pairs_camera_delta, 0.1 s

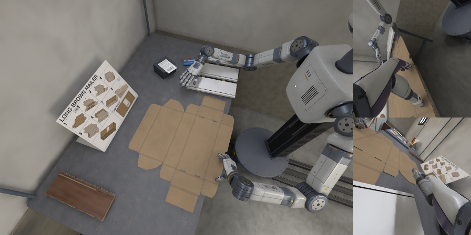R 102 -226 1211, -21 71 68, -59 46 -66, 28, tips 55 104 75, 26 140 101, 5 152 104, -18 145 97, -40 123 85. L 228 268 960, -46 28 84, -36 81 -47, 96, tips 15 12 123, 21 -104 125, 4 -106 125, -13 -107 122, -28 -104 102. Base. Camera 982, 0 -50 -86

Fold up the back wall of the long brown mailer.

R: position x=+3 y=+21 z=+23 rotation rx=+0.0 ry=+0.8 rz=+1.5 thumb thumb_x=+0 thumb_y=+0 thumb_z=-1 index index_x=+0 index_y=+1 index_z=-1 middle middle_x=+0 middle_y=+2 middle_z=-3 ring ring_x=+0 ring_y=-1 ring_z=+0 little little_x=+0 little_y=+0 little_z=+0 | L: position x=+0 y=+1 z=+0 rotation rx=-0.1 ry=+0.0 rz=+0.0 thumb thumb_x=+0 thumb_y=+0 thumb_z=+0 index index_x=+0 index_y=-2 index_z=-1
